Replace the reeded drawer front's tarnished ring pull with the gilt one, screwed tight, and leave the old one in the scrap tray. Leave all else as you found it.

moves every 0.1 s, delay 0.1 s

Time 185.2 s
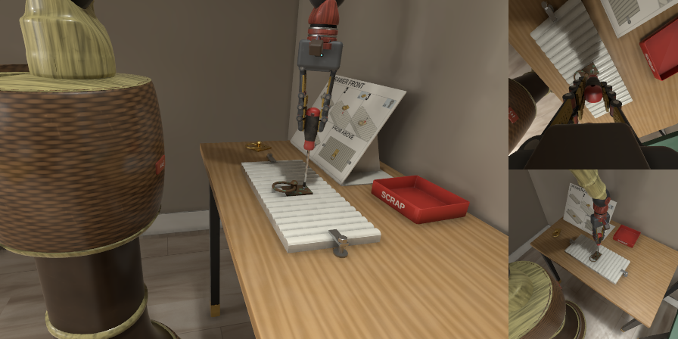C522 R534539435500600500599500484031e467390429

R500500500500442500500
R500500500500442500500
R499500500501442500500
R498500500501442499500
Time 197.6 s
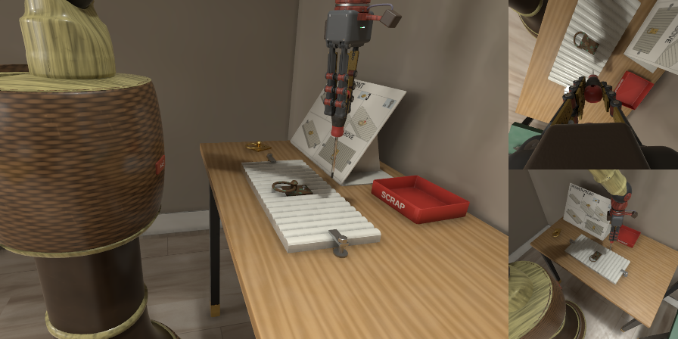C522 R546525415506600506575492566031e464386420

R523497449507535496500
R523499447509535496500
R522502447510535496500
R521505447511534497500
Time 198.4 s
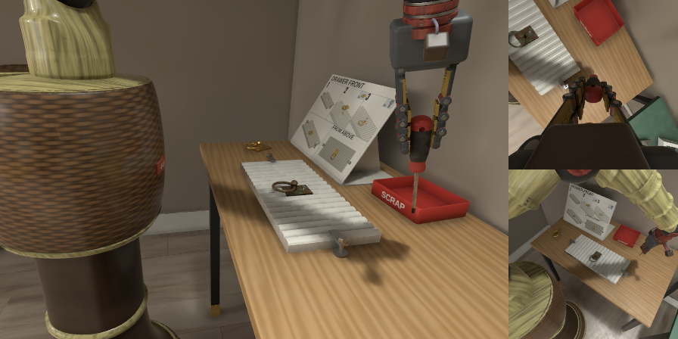C522 R567530366529593523589483457031e473401388

R519517451517530499500
R519521453516527499500
R519525457514522499500
R516529468508513499500
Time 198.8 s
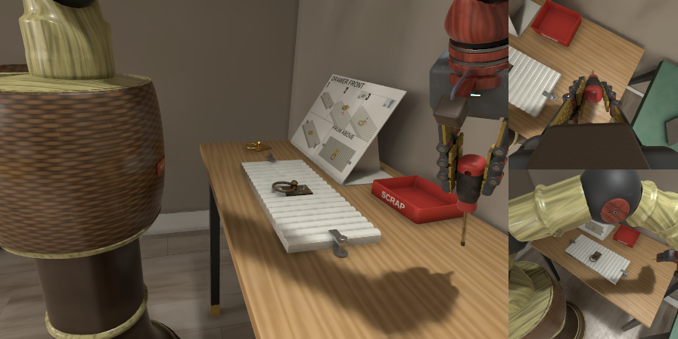C522 R575538347539587531567496426031e477412375

R513531479503506499500
R507526491
R499522497
R490518496497500501500
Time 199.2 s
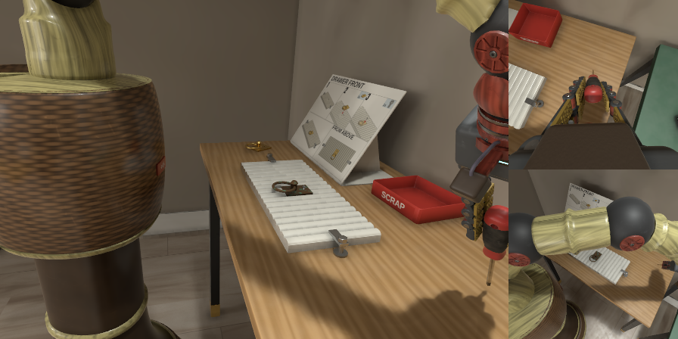C522 R580551338542585532560501420031e482428366

R484517492496500503500
R481521489496500505500
R482525489496500506500
R484527490495499507500
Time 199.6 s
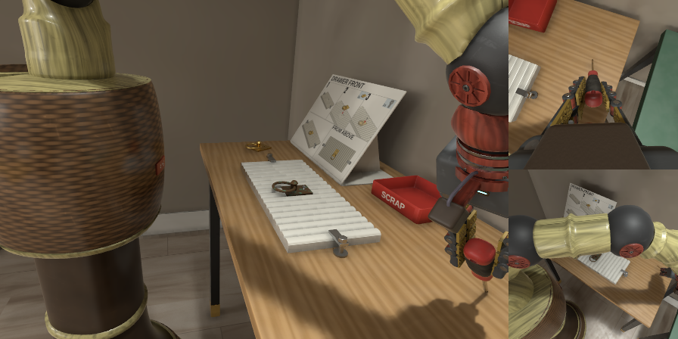C522 R573559333539588529560500420031e482431363

R485528491495499507500
R487528493495500506500
R489528494495500505500
R491526496495500505500
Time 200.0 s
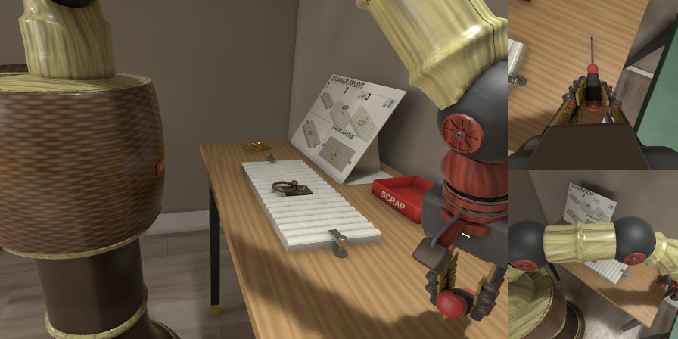C522 R568573329530592524560501420031e483438361

R494524498496501505500
R496516500497501503500
R498508501498500502500
R498501501
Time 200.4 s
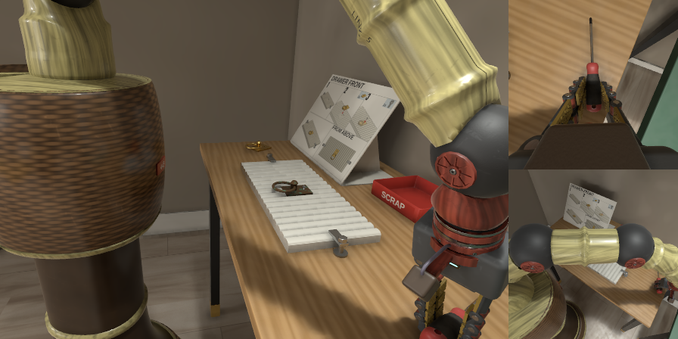C522 R566582328526595519560500420031e486445361

R498500501
Re507500497
hold
hold
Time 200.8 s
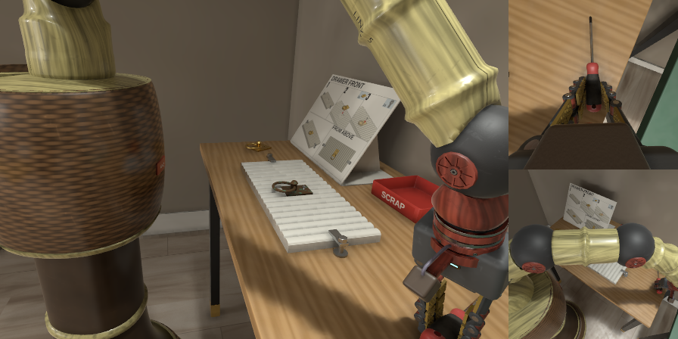C522 R566582328525595519560500420031e486445361

R499498501500500500500
hold
hold
hold
R499498501499500500525
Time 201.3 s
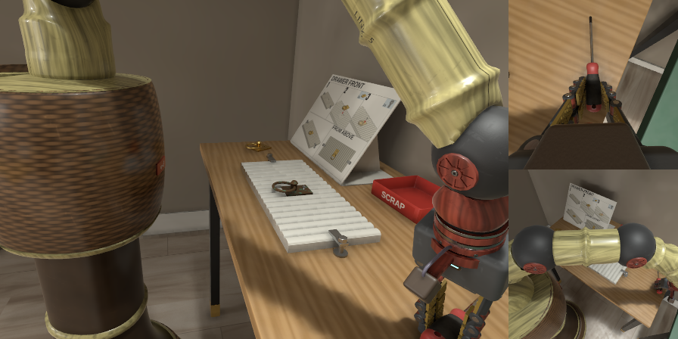C522 R566582328525595520560500420031e487445360

hold
hold
hold
hold
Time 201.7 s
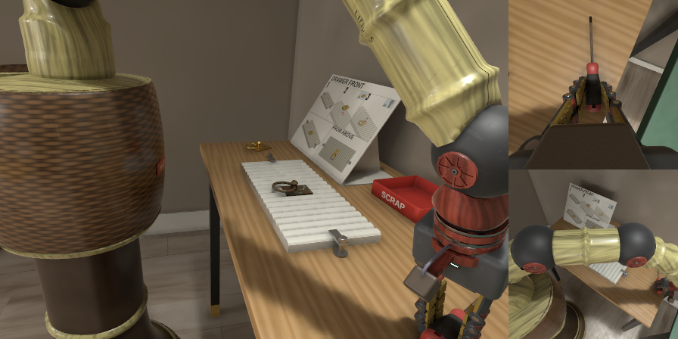C522 R566582328525595519560500420031e487444361

hold
hold
hold
hold
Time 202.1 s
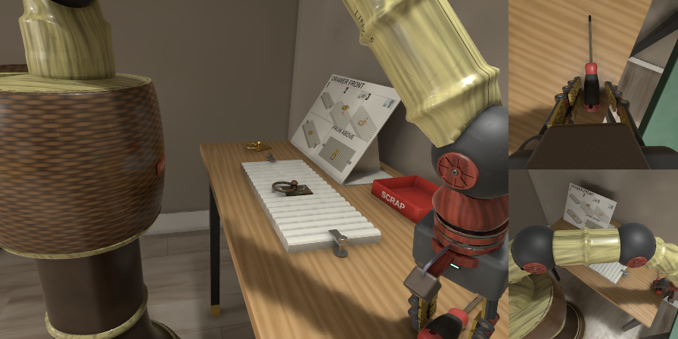C522 R566582328525595519560500420054e487444361

hold
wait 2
R499498503
hold
R499497503
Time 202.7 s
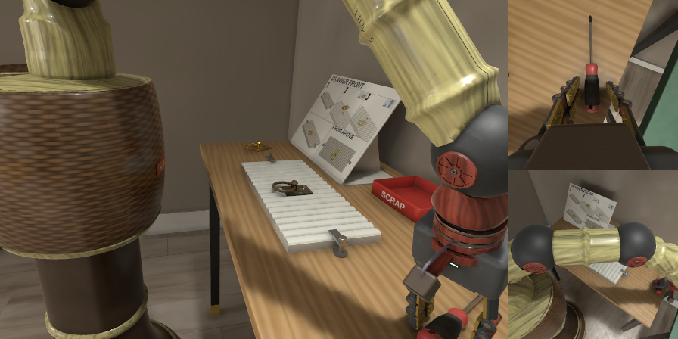C522 R566582328525595519560500420056e487444361

hold
hold
hold
R498496500
R497493500499500500464
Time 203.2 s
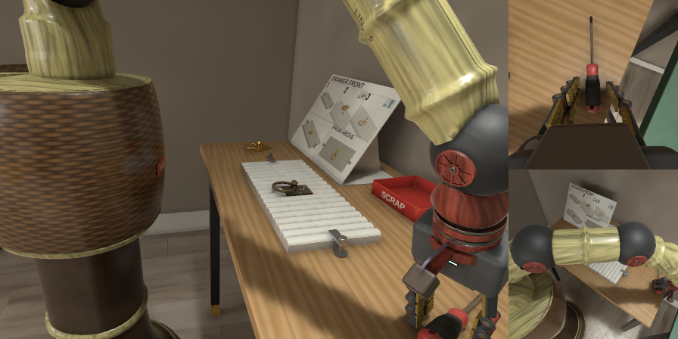C522 R566582328525595519560500420056e487444361

R495486501
R494479504
R492473512500502501500
R490471521500503502500
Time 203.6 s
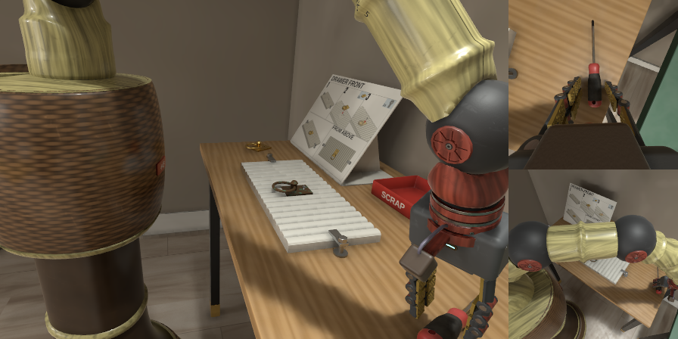C522 R564576329525595518560499420047e485439362

R488473533499504503500
R487477542498505503500
R486482550498506504500
R485487553498507505500
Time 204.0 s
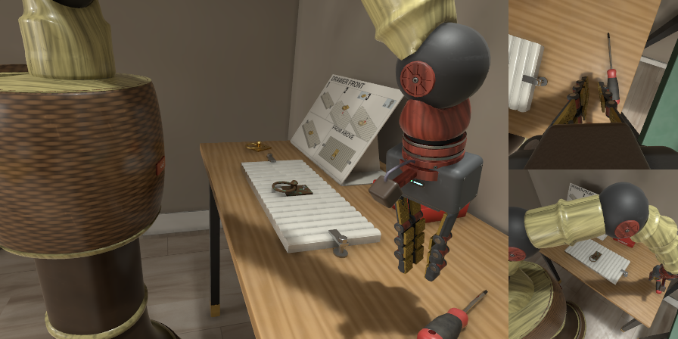C522 R559566344523596514554499416020e483423371

R485489553498508505500
R484491553498508504500
R484492554498508504500
R484493555499508505500
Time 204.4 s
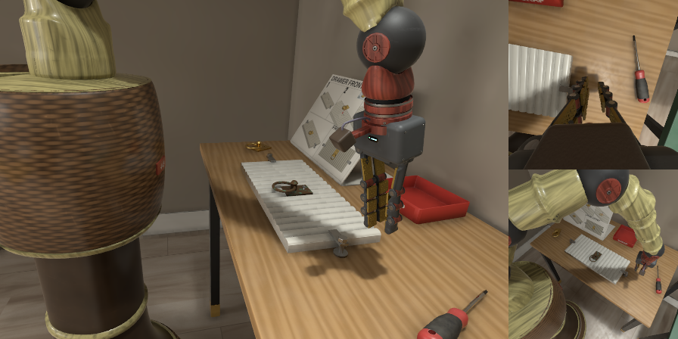C522 R553562367519598508543499410020e482411386

R484494554499508505500
R485496554499508505500
R484497554499508505500
R484497554499508505500
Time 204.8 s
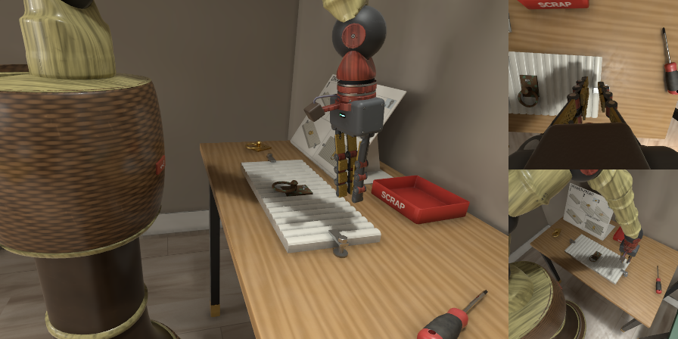C522 R547560391513599503531499405020e482405401

R484498554499508505500
R485499554500508505500
R484502553500508505500
R484505551500508504500
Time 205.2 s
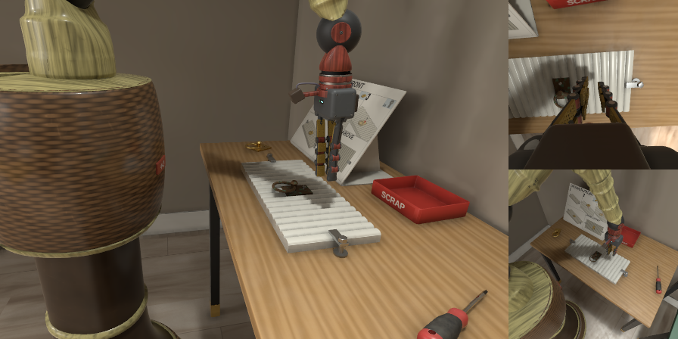C522 R541560415506600500520499402020e483401416

R486508545500507504500
R488510537500505503500
R492513526501503502500
R495513517501502501500
